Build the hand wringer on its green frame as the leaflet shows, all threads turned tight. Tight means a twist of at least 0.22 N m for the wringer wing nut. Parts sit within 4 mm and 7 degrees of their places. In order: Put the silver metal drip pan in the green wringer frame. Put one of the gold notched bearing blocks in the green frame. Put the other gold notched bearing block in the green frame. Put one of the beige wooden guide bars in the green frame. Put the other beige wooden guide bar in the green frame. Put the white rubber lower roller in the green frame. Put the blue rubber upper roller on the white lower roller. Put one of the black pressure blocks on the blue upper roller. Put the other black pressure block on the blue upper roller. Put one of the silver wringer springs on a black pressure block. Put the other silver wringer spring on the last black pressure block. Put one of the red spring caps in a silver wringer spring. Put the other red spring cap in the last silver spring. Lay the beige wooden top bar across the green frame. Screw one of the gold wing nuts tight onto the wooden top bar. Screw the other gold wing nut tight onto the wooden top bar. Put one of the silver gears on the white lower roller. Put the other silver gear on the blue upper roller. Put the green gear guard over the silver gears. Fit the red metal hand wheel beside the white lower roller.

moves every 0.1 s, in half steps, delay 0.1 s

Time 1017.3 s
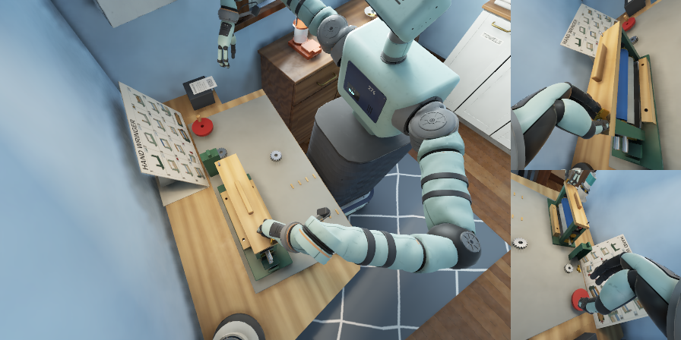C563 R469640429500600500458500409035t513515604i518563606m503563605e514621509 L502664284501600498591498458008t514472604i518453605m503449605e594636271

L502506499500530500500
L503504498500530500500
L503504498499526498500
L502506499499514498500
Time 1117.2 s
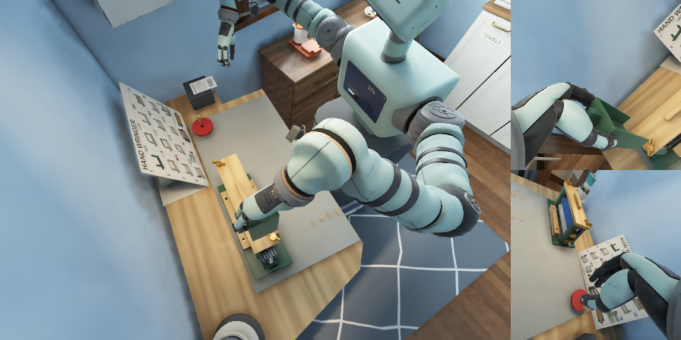C563 R468640428500600500458500409023t513522604i517558605m503557605e511628508 L496613280500600501591500542059t513496605i518425606m503424605e578610282

L522588453
L514600471
L506604487
L503602498
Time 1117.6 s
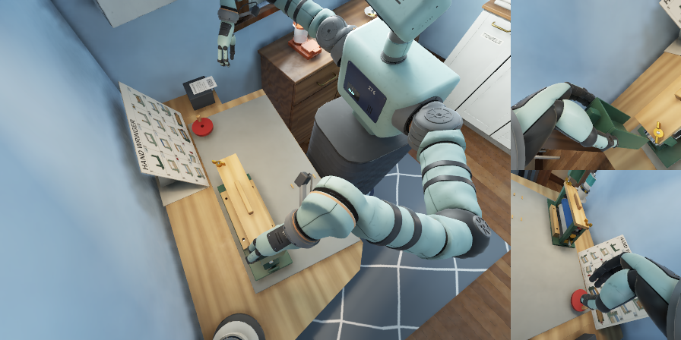C563 R468640428500600500458500409023t513522604i517558605m503557605e511628508 L500633270500600501591500542059t513496605i518425606m503424605e588620275

L505592501
L506580503498500501500
L508576502
L508574502499500503500
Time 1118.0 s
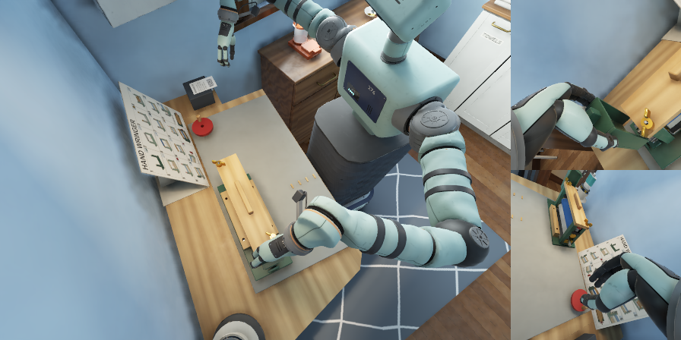C563 R468640428500600500458500409023t513522604i517558605m503557605e511628508 L500653270500600500591500542059t513496605i518425606m503424605e593629272

L507574500
L507574500499500503500
L506570503
L506560503499500503500
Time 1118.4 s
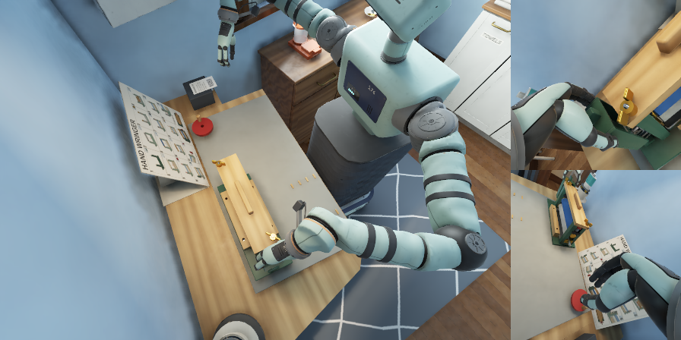C563 R468640428500600500458500409023t513522604i517558605m503557605e511628508 L502670271498600499591502542059t513496605i518425606m503425605e597636271

L505536501
hold
hold
hold
hold
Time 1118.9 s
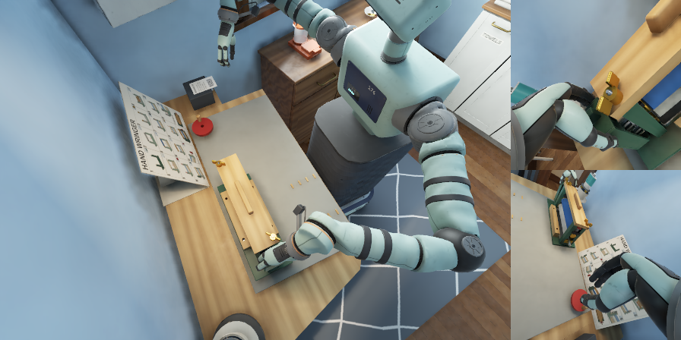C563 R468640428500600500458500409023t513522604i517558605m503557605e511628508 L502676271497600499591503542059t513496605i518425606m503425605e599640270

hold
L501500502
hold
L501500502
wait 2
L501504502
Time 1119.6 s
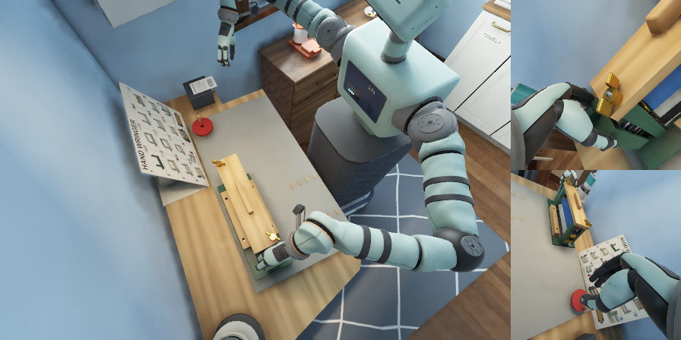C563 R468640428500600500458500409023t513522604i517558605m503557605e511628508 L502676271497600499591503542059t513496605i518425606m503425605e598640271

L501508502498500501500
L501510502
L499508503
L497508502
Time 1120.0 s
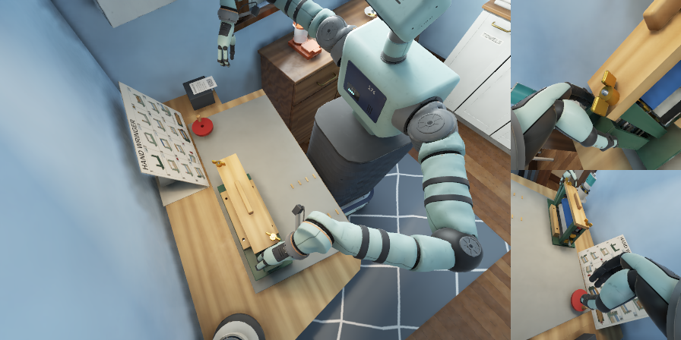C563 R468640428500600500458500409023t513522604i517558605m503557605e511628508 L501678271497600498591504542059t513496605i518425606m503425605e598640271

L497508502502500499500
L497506499502500496500
L496506498501500495500
L497512499
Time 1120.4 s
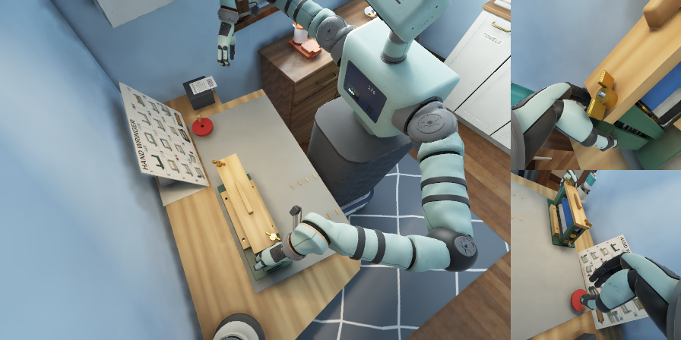C563 R468640428500600500458500409023t513522604i517558605m503557605e511628508 L500679271499600500591501542059t513496605i518425606m503425605e597641271

L500514500
L502508499
hold
hold
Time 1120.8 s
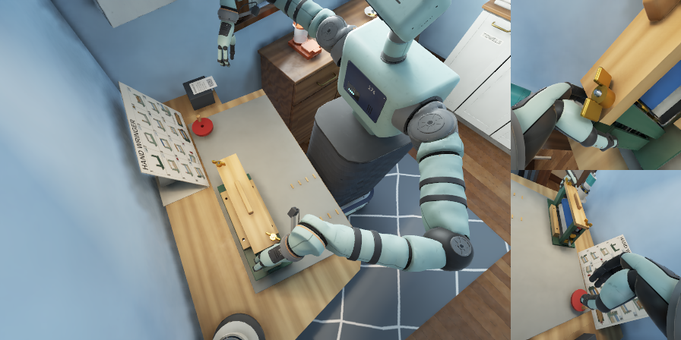C563 R468640428500600500458500409023t513522604i517558605m503557605e511628508 L500681271500600500591500542059t513496605i518425606m503425605e595642271

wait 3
Rt500499500i500502500
Rt500489502i501513501m500507501
Rt499472500i501532496m500521500
Rt499460494i500541491m500541493
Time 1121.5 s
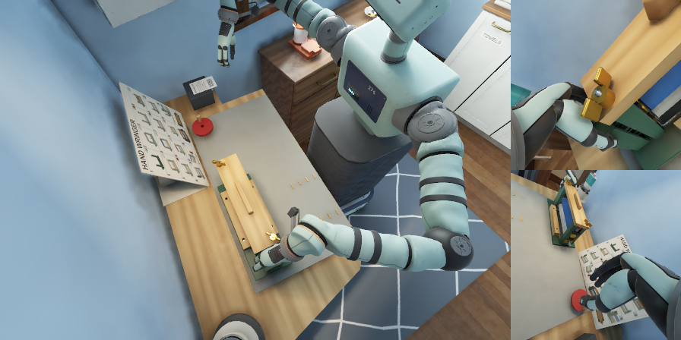C563 R468640428500600500458500409033t513517605i518564606m503560606e510628508 L500681271500600500591500542059t513496605i518425606m503425605e595642271

Rt500458485i499537487m500545486
Rt500470484
Rt500484489i500513491
Rt500492493m500507495 Lt500481499i499512500m501507500
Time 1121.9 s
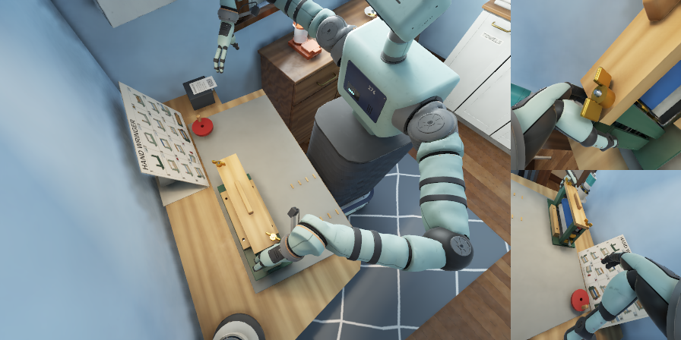C563 R468640428500600500458500409081t513474594i517605594m503606594e511628508 L500681271500600500591500542059t513496605i518425606m503425605e595642271

hold
Rt501499498
R499508498501506502500t500504503i500495504m500495504 L503504501500500500500t500488500i499507500m500505500
R487524494506518503500t500505504i500490508m500490508 Lt500498500i500501500m500501500
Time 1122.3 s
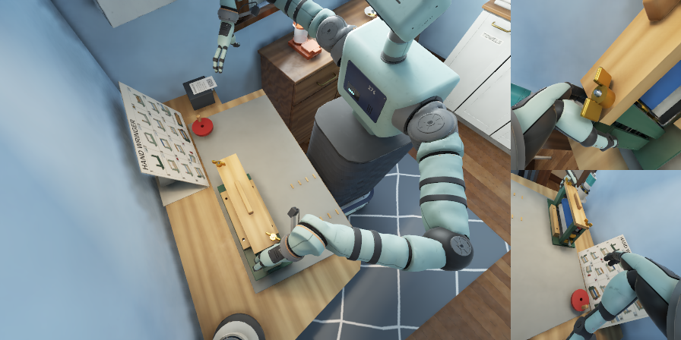C563 R468640428500600500457500410081t513469589i518610590m503610591e511628508 L500681271500600500591500542059t513496605i518425606m504424606e595642271

R476536491512528505500i500493506m500492506 Lt500501500i500499500m500499500
R471540486512532505500i500495504m500495504 Lt500502500i500499500m500499500
R470540485511534507500i500497502m500497502 Lt500502500i500498500m500498500
R471540486511534507500t500501501 Lt500502500i500498500m500497500
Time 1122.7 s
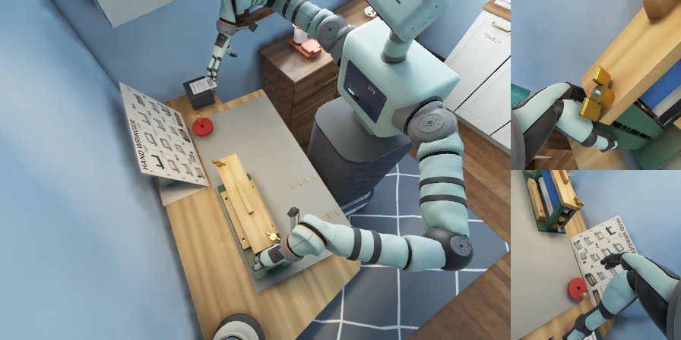C563 R462648426498600509439506421081t513474594i518601597m503602598e507629504 L500681271500600500591500542063t513498605i518423606m504423606e595642271

R472540488513534506500t500502502 L503492501t500503500i500497500
R472542488513534506500t500503502 L503470501i500498500m500497500
R470542487513534506500t500503502 L503452501
R470542487513534506500i500498501m500499501 L504446502t500501500i500499500
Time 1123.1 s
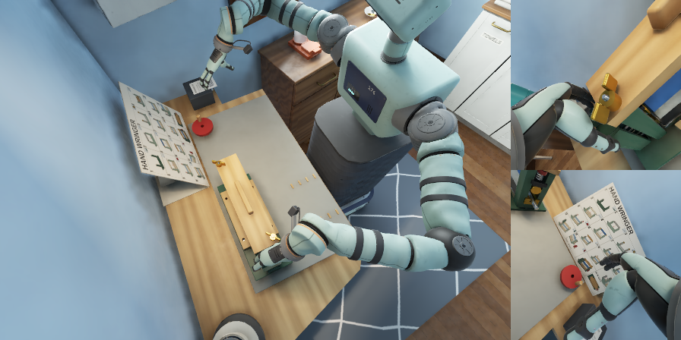C563 R456657423498598519420510440081t513477596i518600598m503600599e500632498 L500677271500600500591500542069t513501605i518420606m504420606e595641271

R471542486514532508500t500499500i500501500m501500500 L507444505500502500500
R470542487514532508500t500500501i500501500 L517442509502508499500
R470542487513534506500t500501501m500501500 L529434514502516499500
R470542487513534506500 L541424520500524500500
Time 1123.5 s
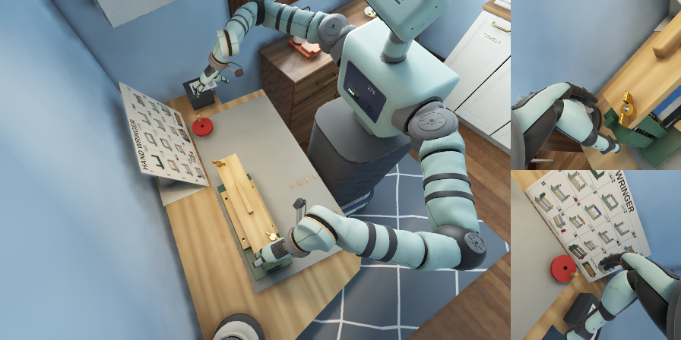C563 R448666420499596530408511463081t513478597i518600598m504600599e494635488 L502664272500600500593500538070t513502605i518419606m504419606e596635271

R470542487513534506500i500499500 L551418524500528500500
R470540487513534506500 L554416527500530500500
R470542487514534508500 L555428528500532500500
R470544487514534508500 L559450531502534499500
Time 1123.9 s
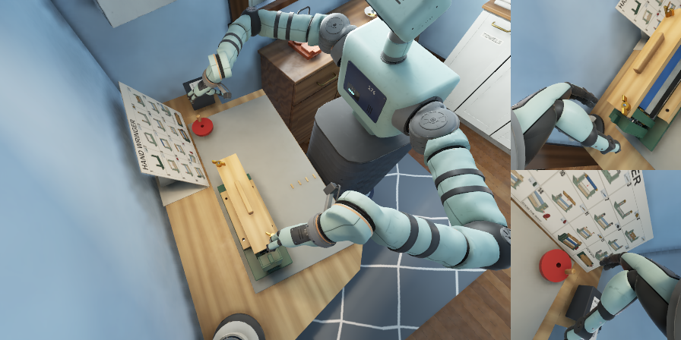C563 R441674417505592539401509490081t513479598i518599598m503601599e488638475 L513645277499600499599501517070t513502605i518419606m504419606e605627271

R468542488513532506500 L561474530502534499500
R468542488513532506500 L564490530502536499500
R470544487511534507500 L562500531502536499500
R470550487511534507500 L561502530502534499500
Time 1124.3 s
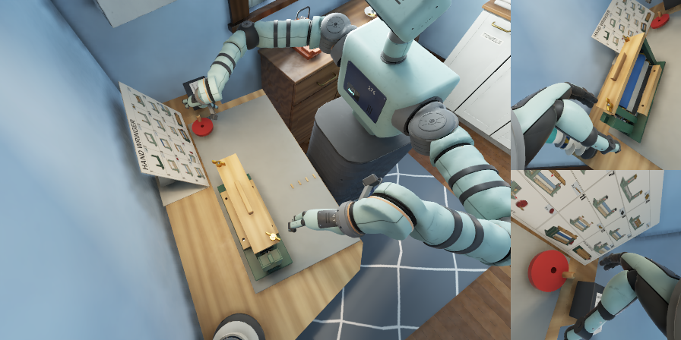C563 R434683414511588546401504517081t513479598i518599598m503601599e485641461 L526640284499600499600501490070t513502605i518419606m504419606e616622272

R471554489513530506500 L549502525502528499500
R477558492510524506500 L527504515502516499500
R486554496505516504500
R494530501
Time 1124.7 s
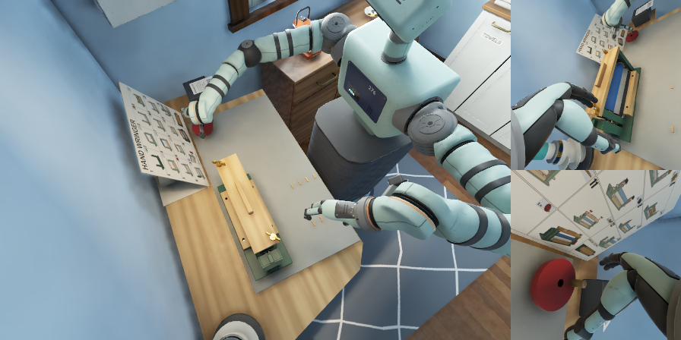C563 R429695412519585550407498537081t513479598i518599598m503601599e486647443 L534640288499600500597501474070t513502605i518419606m504419606e626619274

R500510504501500502500
hold
hold
hold
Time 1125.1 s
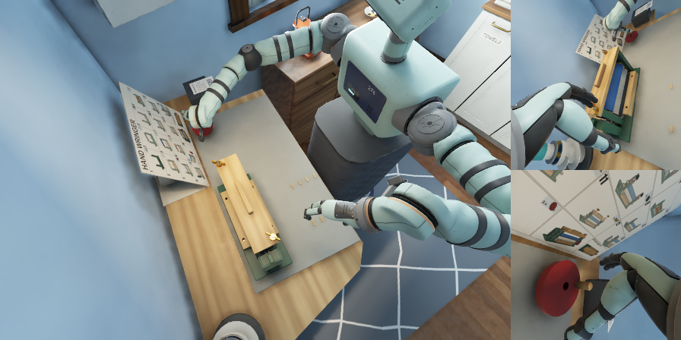C563 R428697412518585550408497539081t513479598i518599598m503601599e486649441 L534640288500600500597501474070t513502605i518419606m504419606e626619274

R501502502
R499502503
hold
L504504502
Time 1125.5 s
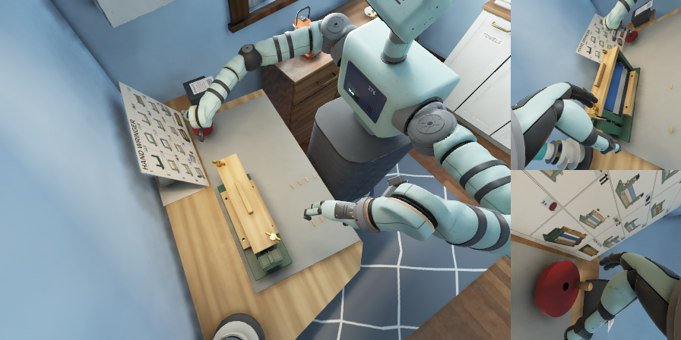C563 R428697412518585550408497538081t513479598i518599598m503601599e486649441 L534640288500600501597500474070t513502605i518419606m504419606e626619274

hold
hold
R503502501499490498500
R504502500499480498500
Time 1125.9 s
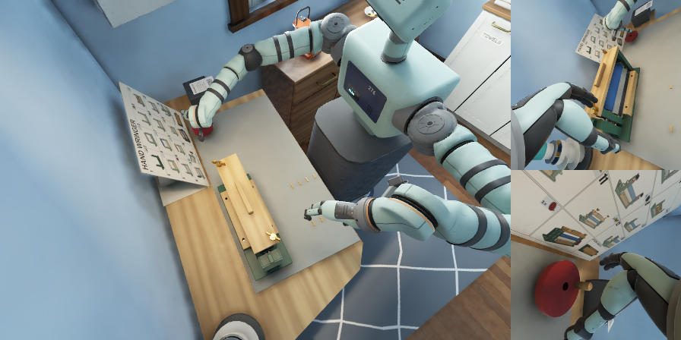C563 R428697412518585550407497537081t513479598i518599598m503601599e486649441 L534640288500600501597501474070t513502605i518419606m504419606e626619274

R504500502500486500500 L502500503
hold
hold
hold
R501528502497500499500
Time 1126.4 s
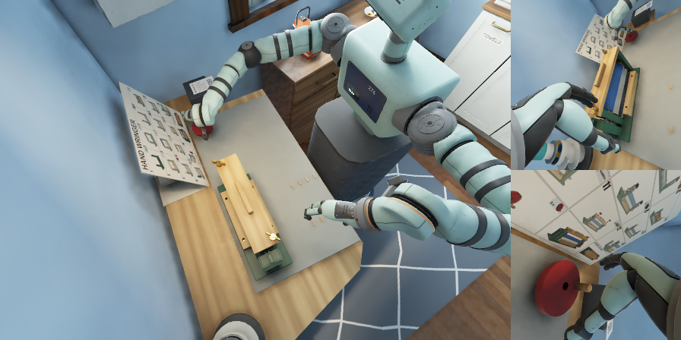C563 R428697412514585552404498529081t513479598i518599598m503601599e486649444 L534640288500600500597501474070t513502605i518419606m504419606e626619274

R501552502
R502556503
R502554503
R501542502
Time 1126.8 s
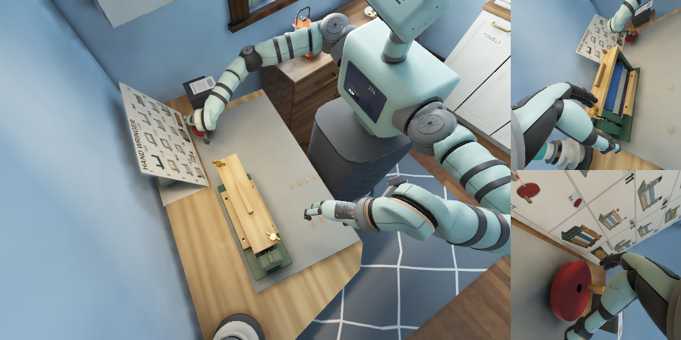C563 R428705412514585551404499530081t513479598i518599598m503601599e487654443 L534640288500600500597500474070t513502605i518419606m504419606e626619274

R503530501
R503516501
hold
hold
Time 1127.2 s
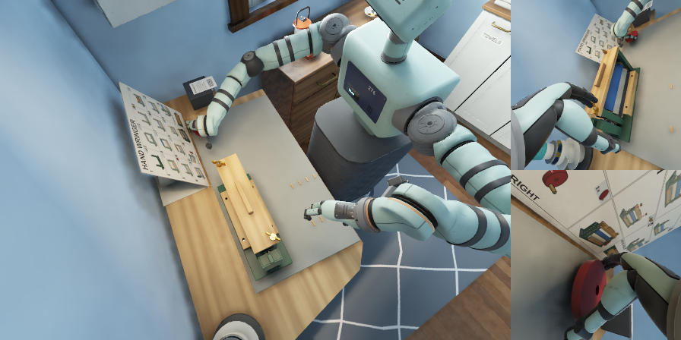C563 R428712412514585551404498530081t513479598i518599598m503601599e488657441 L534640288500600500597501474070t513502605i518419606m504419606e626619274

Rt500502501i500497502m500496502
Rt500505502i500495503m500494503
Ri500495503m500494503
Ri500495503m500495503
Rt500502501i500496503m500495503
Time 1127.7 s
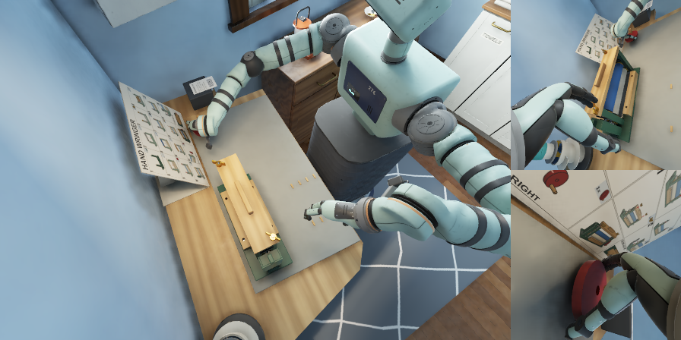C563 R428712412514585551404498530081t513483599i518595601m503595602e488657442 L534640288500600500597500474070t513502605i518419606m504419606e626619274

Rt500501501i500495503m500495503
Rt500501501i500499500m500495501
R502502503t500502502m500494501
Rt500503502m500495500
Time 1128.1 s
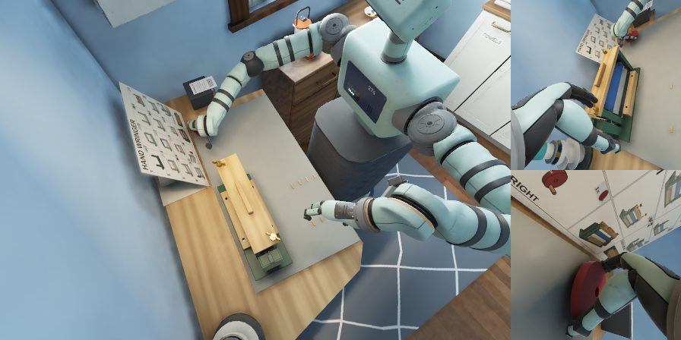C563 R428712412514585551404498529081t513485601i518593603m503589605e488657441 L534640288500600501597500474070t513502605i518419606m504419606e626619274

Rt500504502m500494500
Rt500506501i500494502m500498500
Rt500515504i500488504m500495501
Rt501524504i500482505m500492501
Rt500526504i499482504m500490501
hold
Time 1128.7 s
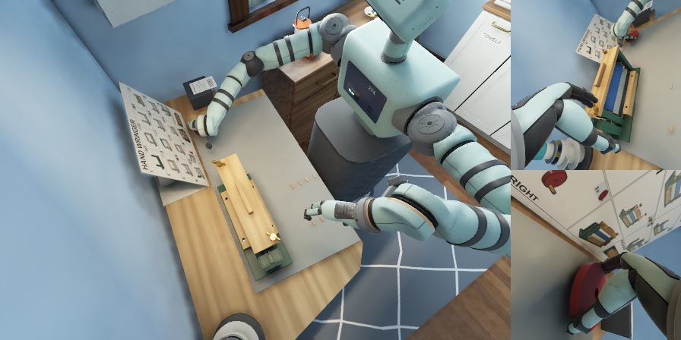C563 R428712412514585551404498529081t513487602i518589604m503586605e488657442 L534640288500600500597500474070t513502605i518419606m504419606e626619274

R502496503
R500488504
R499472503
R501460502
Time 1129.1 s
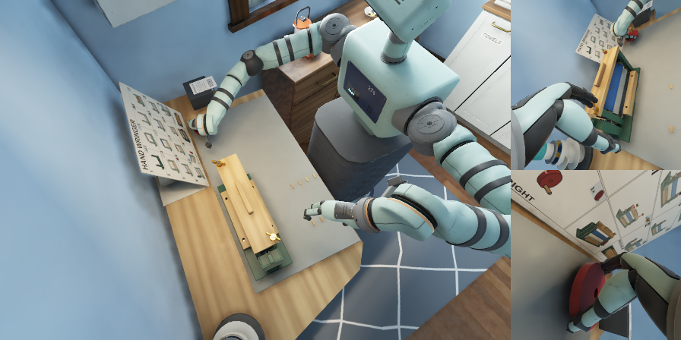C563 R428710412514585551404498529081t513488602i518590604m503586605e487656442 L534640288500600501597500474070t513502605i518419606m504419606e626619274

R503456501
R503460501
R501476502
hold
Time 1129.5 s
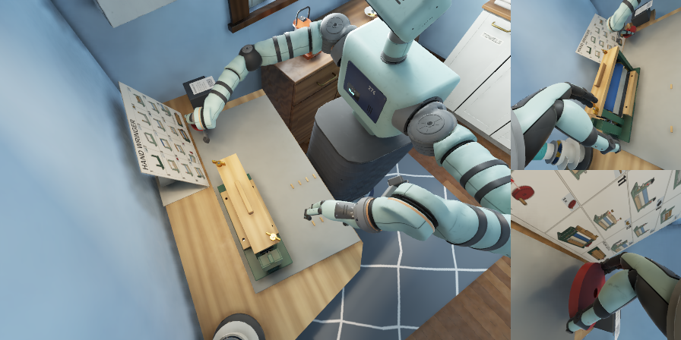C563 R428701412514585550404498529081t514487602i518590604m503586606e486652444 L534640288500600500597501474070t513502605i518419606m504419606e626619274

hold
hold
Rt501519502i500487499m501490499
R502504503t502525495i500479494m500479497
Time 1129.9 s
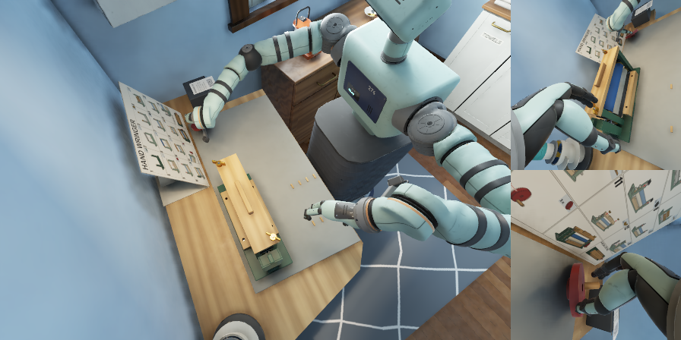C563 R428701412514585551404498530051t513510606i517570608m503577606e486652444 L534640288500600501597501474070t513502605i518419606m504419606e626619274

Rt500516499i501513497m500497500
Rt499514498i501516498m500498500
Rt499500501i501514500m500498501
Rt499502500i500502499m500495500
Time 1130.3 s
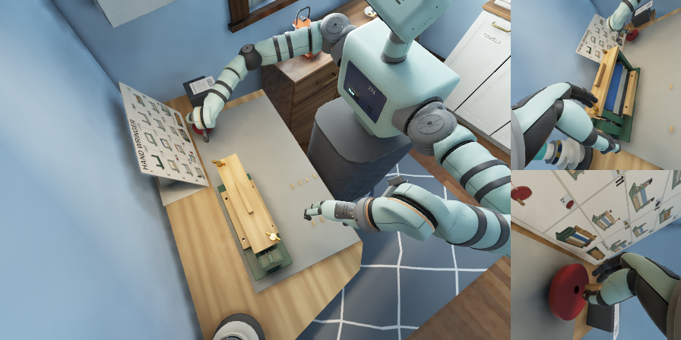C563 R428701412514585551404498530030t513530604i518575606m503568605e486652444 L534640288500600500597500474070t513502605i518419606m504419606e626619274

Rt500503500i500497500m500495500
Rt500504500i500496500m500495500
Rt500504500m500495500
Rt500504500i500497500m500495500
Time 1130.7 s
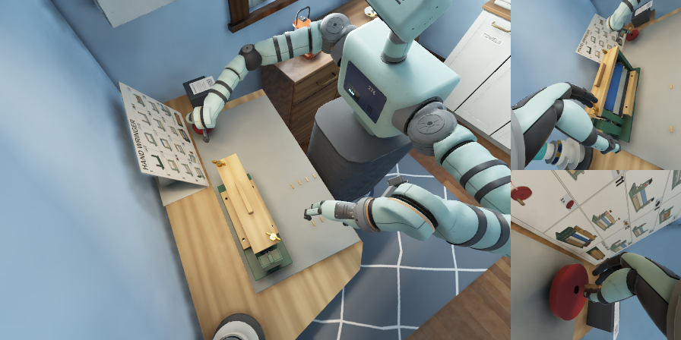C563 R428701412514585551404498530022t513532605i518572606m503561605e486652444 L534640288500600500597501474070t513502605i518419606m504419606e626619274

Rt500504500i500496500m500495500
Ri500496500m500495500
Ri500496500m500495500
Ri500495500m500494500
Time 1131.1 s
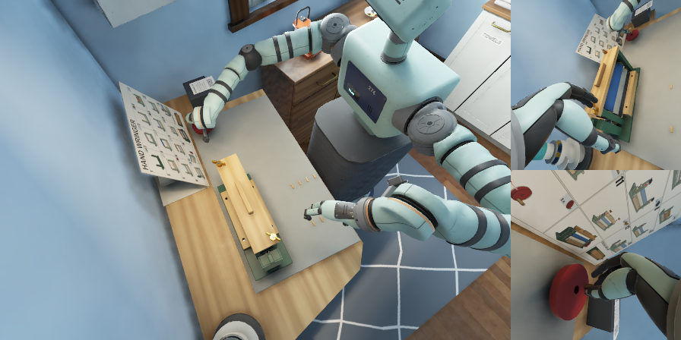C563 R428701412514585551404498530013t513536605i518568606m503555605e486652444 L534640288500600500597501474070t513502605i518419606m504419606e626619274

Ri500495500m500494500
Ri500494500m500494500
Ri500494500m500494500
Ri500494500m500494500
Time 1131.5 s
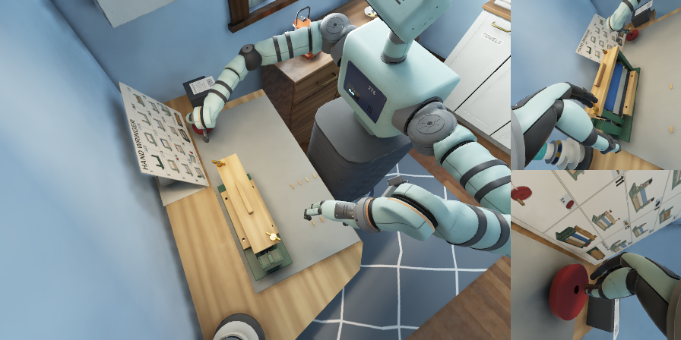C563 R428701412514585551404498530006t513537605i518562606m503549606e486652444 L534640288500600500597500474070t513502605i518419606m504419606e626619274

R503494505500496500500t500490500i500492500m500505500
R503480514500488500500t500484500i500499500m500512500
R505476520501486502500t500479499i500507499m500515499
R503486514500492500500t500479500i500514500m500516500
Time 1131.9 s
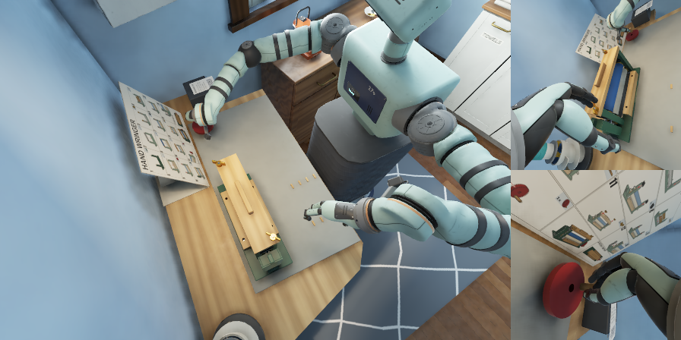C563 R428698413511585552403498524015t513527605i518556606m503553606e486651448 L534640288500600501597501474070t513502605i518419606m504419606e626619274

Rt500480500i500518500m500519500
Rt500480500i500518500m500521500
Rt500480499i500518499m500521499
Rt500481497i500518497m500520498
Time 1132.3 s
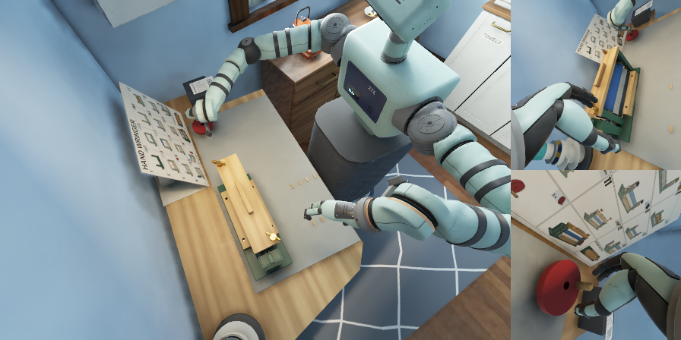C563 R428697414510585552402498522060t513504605i518576606m503575606e486650451 L534640288500600500597500474070t513502605i518419606m504419606e626619274

Rt500481494i500518494m500519495
Rt498484493i500515493m500516494
hold
Rt500495497
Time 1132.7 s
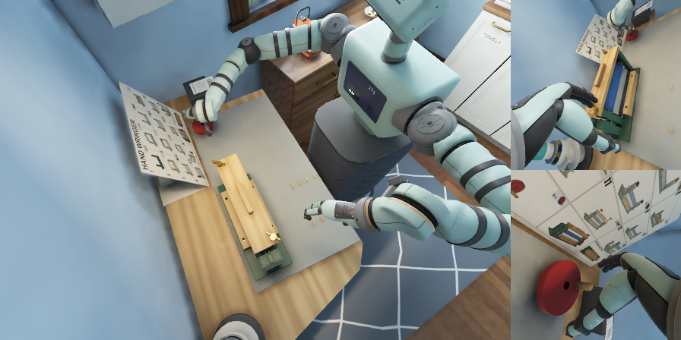C563 R428697414510585552402498522081t512482599i518596600m503597601e486650451 L534640288500600500597501474070t513502605i518419606m504419606e626619274

hold
hold
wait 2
R501510502
R501534502
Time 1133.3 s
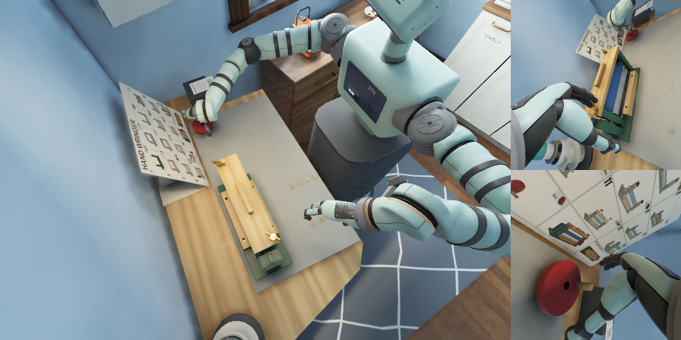C563 R428697414510585552402498522081t513480598i518599598m503600599e486650450 L534640288500600500597500474070t513502605i518419606m504419606e626619274

R501552502501500502500
R499556503
R501550502
R502538503500498500500
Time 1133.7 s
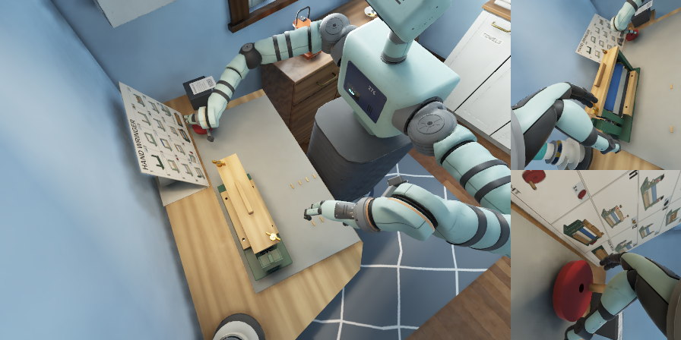C563 R428706414510585552402498522081t513479598i518599598m503600599e486655448 L534640288500600500597500474070t513502605i518419606m504419606e626619274

R501526502
R501512502
hold
hold
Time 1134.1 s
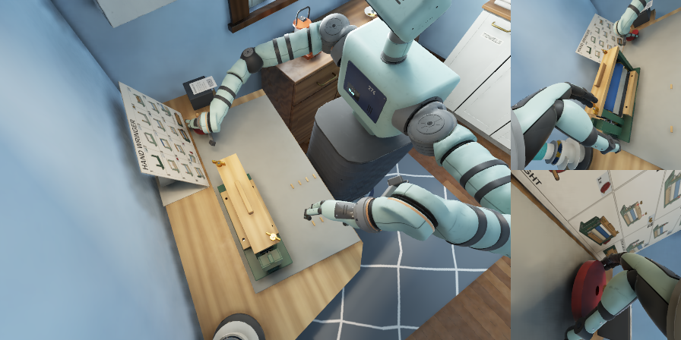C563 R428712414509584553402498521081t513479598i518599598m503600599e487657447 L534640288500600500597501474070t513502605i518419606m504419606e626619274

Rt500504502i500496503m500495503
Ri500495503
Rt500504502i500495503m500495503
Ri500494504m500495503
Ri500495503m500495503
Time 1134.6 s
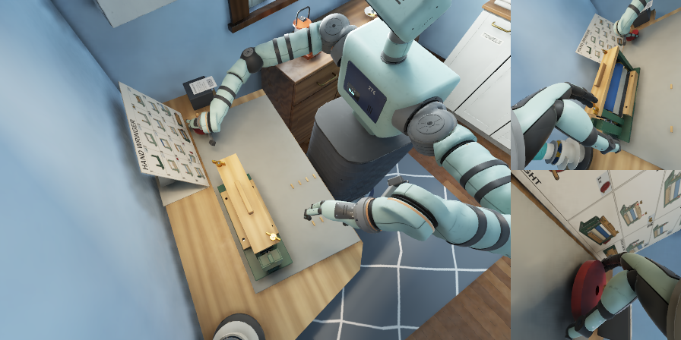C563 R428712414509584553402498521081t512483599i518595601m503596602e487657447 L534640288500600500597500474070t513502605i518419606m504419606e626619274

Rt500501501i500494503m500495503
Rt500502502i500498501m500495502
Rt500503502i500499500m500495501
Rt500506503m500495500
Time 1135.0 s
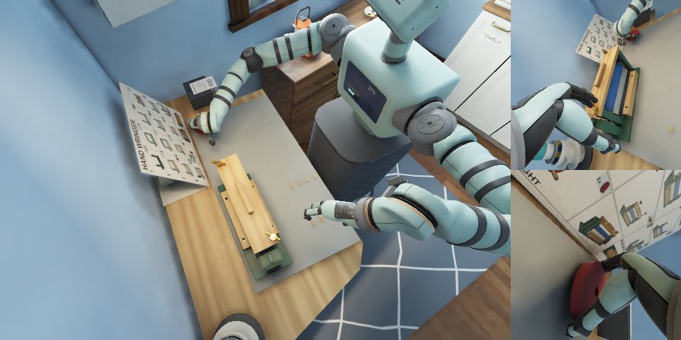C563 R428712414509584553402498521081t512484601i518592603m503590605e487657447 L534640288500600501597500474070t513502605i518419606m504419606e626619274

Rt501502500m500499500
Rt501510503i500493502m500498500
Rt501520505i500487504m500494501
Rt500527505i499482505m500489501
hold
